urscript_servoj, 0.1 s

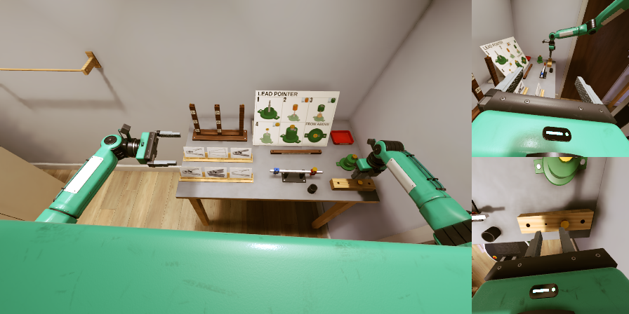R joints 26 44 -33 60 53 -73 -9, 569 -538 104, -1 0 -100, 14 -99 0, 36. L joints 9 40 -16 86 128 -75 83, 521 247 329, 9 -99 -7, -100 -8 -6, 110. Torso joints 884. Base. Camera 124 3 911, 54 3 -84, 6 -100 0
servoj([0.4603, 0.7609, -0.5715, 1.0388, 0.9228, -1.2746, -0.1496]) # right
rq_move(173) # right
servoj([0.1507, 0.6947, -0.2757, 1.5036, 2.2296, -1.3141, 1.4484]) # left
rq_move(0) # left
set_torso([0.884])
set_base([0.000, 0.000, 0.0000])

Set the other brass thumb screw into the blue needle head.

servoj([0.4852, 0.7564, -0.5803, 0.9194, 0.9432, -1.2220, -0.3353]) # right
set_base([0.000, 0.000, 0.0003])
